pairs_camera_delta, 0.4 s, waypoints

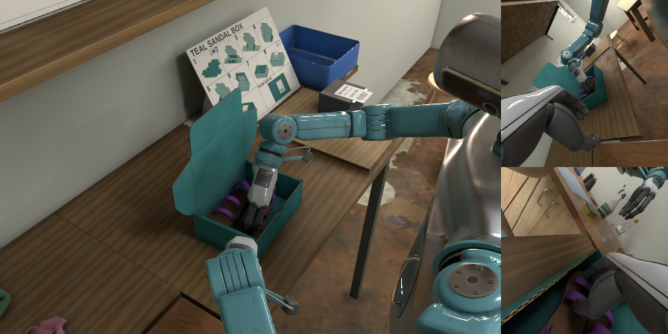R 14 124 1138, -16 74 65, -29 59 -75, 29, tips 16 25 123, 21 71 126, 4 67 124. L -23 201 839, -15 66 73, -9 73 -68, 40, tips 15 -19 125, 21 -74 126, 4 -74 125. Base. Camera 853, -1 -78 -62

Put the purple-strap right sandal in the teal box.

R: position x=+1 y=+3 z=+2 rotation rx=+0.4 ry=+0.1 rz=-0.3 grip=+6 thumb thumb_x=-1 thumb_y=-5 thumb_z=+1 index index_x=+0 index_y=+2 index_z=+0 middle middle_x=+0 middle_y=+3 middle_z=+0 | L: position x=+0 y=+0 z=+0 grip=-1 index index_x=+0 index_y=+0 index_z=-1 middle middle_x=+0 middle_y=+0 middle_z=+0 | base forward=+0 left=+0 turn_left=+0.0
